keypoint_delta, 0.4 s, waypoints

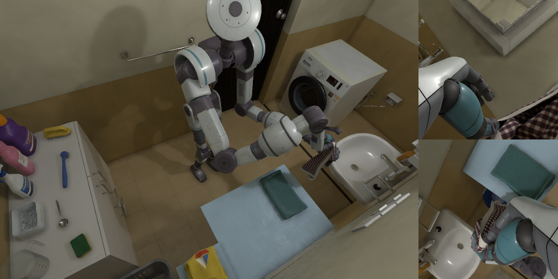R 667 847 607, 87 37 33, -23 90 -38, 0, tips 20 52 154, 31 64 155, 6 62 154. L 761 1027 624, -2 -3 -100, -98 22 1, 36, tips 21 -30 153, 30 -86 155, 6 -86 155. Base. Camera 2055, 5 82 57, 100 -6 0

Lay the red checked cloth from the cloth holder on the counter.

R500500500t504529487i497479491m501492496 L485492544499500500499501499t500500500 B500500500
